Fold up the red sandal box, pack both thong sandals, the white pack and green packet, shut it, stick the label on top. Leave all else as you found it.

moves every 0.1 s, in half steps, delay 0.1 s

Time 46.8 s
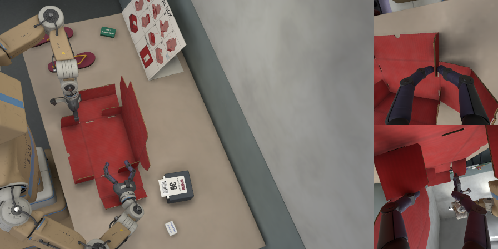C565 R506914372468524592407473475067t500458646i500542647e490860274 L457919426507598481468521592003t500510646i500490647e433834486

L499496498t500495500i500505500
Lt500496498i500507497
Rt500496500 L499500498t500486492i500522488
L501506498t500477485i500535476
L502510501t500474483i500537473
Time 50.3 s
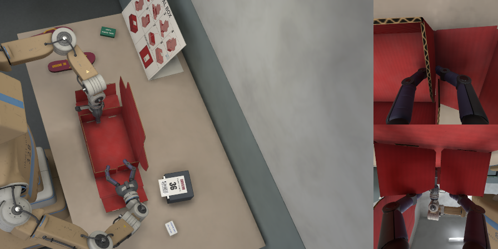C565 R506918372459521589409500459057t500463646i500537646e491864282 L479936433501600497467503594000t500505644i500492646e445842470

Ri500502500 Lt500482490i500530482
Lt500494497i500511495
Rt500497501 Lt500501500i500499500
Lt500503500i500497500
Ri500502500 Lt500505500i500496499
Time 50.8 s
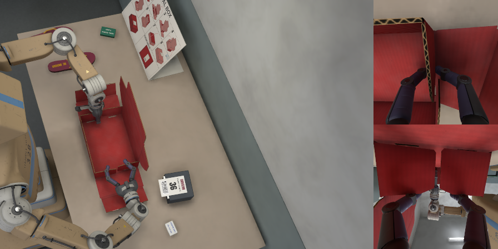C565 R506918372459521589409500459060t500461646i500538646e491864282 L479935432501600497467503594000t500506644i500489647e445842470

Lt500511501i500494499
Lt500513502i500494500
Lt500514503i500496501
Lt500512504
Lt500510503
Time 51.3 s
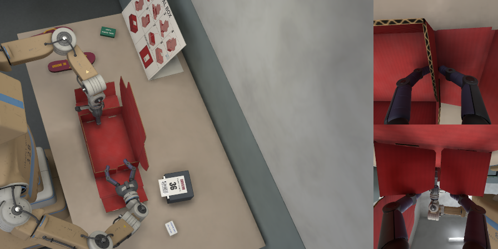C565 R506918372460520589409500459061t500461646i500539646e491864282 L479935432502600497467503594016t500516644i500483646e445842469

Lt500509503
hold
L498494501t500505502
L499456502t500503501e499468502
L501412502t500500501e495430503
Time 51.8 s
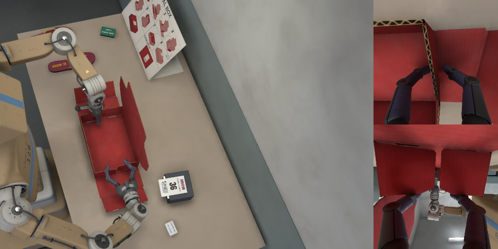C565 R506918372460521589409500459061t500461646i500539646e491864282 L478934433501600498467503594025t500524647i500482647e445842469

Rt500497500 L499394504498500499500t500496499e488412505
L498390508t500501499i500493500e481414509
L499394518492502500500t500509499i500485500e471432523
L499402533486502498500t500510499i500487500e456436538
L495416555481500495500e438446558
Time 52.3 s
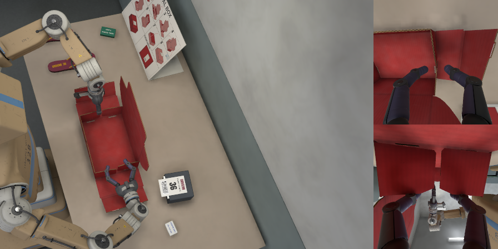C565 R506918372459520589409500458061t500461646i500539646e491864282 L479906435503600493468507594038t500529647i500473647e440821473

L487436575474500491500e419476581
L477460599468500489500
L468482616462500487500
L466498617462500487500
L468508609464500488500
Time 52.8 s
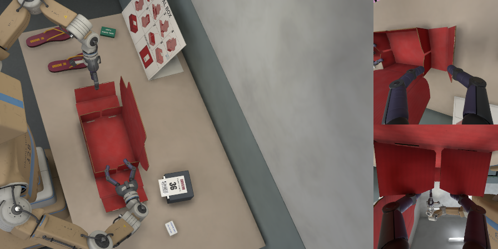C565 R506918372460521589409500459061t500461646i500539646e491864282 L474894463514592462471540587047t500533646i500468647e410821500

L473524592465500490500
L479544569470502490500
L485568548474500491500
L490586528477500492500
L494598515481500493500
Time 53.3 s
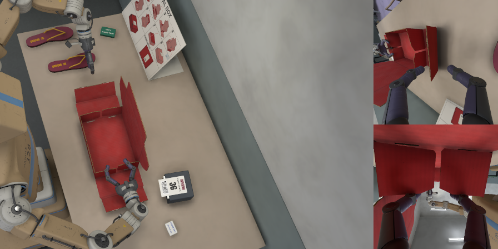C565 R506918372460521589409500459061t500461646i500539646e491864282 L469906479521577439475564573047t500533646i500468647e402831506

L496594505485500494500
L498560501491498495500
L499518498
hold
hold
